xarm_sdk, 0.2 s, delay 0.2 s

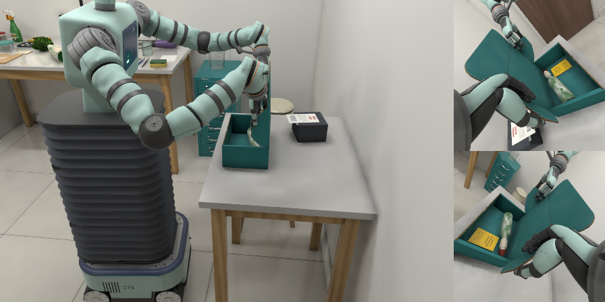R 523 -193 932, 2 -2 -100, 42 91 0, 30, tips 10 9 104, 18 48 106, 3 56 105. L 554 73 932, 3 0 -100, -20 98 0, 34, tips 10 -7 104, 17 -53 105, 4 -55 105. Base. Camera 445 -1207 1420, -2 86 -51, 100 1 -1
right.set_servo_cartesian([523.0, -192.8, 932.1, -179.7, 1.5, 155.2])
right.set_gripper_position(320)
right.move_thumb(10.4, 8.8, 104.2)
right.move_index(18.1, 47.7, 105.6)
right.move_middle(3.3, 55.6, 105.4)
left.set_servo_cartesian([554.2, 73.4, 932.3, -179.8, 1.7, -168.7])
left.set_gripper_position(359)
left.move_thumb(10.5, -7.1, 104.3)
left.move_index(17.3, -52.6, 105.5)
left.move_middle(3.6, -54.9, 105.5)
base.move(0.0, 0.0, 0.0)

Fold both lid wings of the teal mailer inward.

right.set_servo_cartesian([520.3, -169.9, 932.0, -179.6, 0.1, 151.2])
right.set_gripper_position(109)
right.move_thumb(12.4, 12.1, 104.3)
right.move_index(18.1, 42.2, 105.6)
right.move_middle(3.3, 46.4, 104.9)
left.set_servo_cartesian([545.8, 51.7, 932.2, -180.2, 0.3, -164.6])
left.set_gripper_position(146)
left.move_thumb(12.6, -9.0, 104.3)
left.move_index(17.3, -43.6, 105.6)
left.move_middle(3.7, -45.7, 105.5)
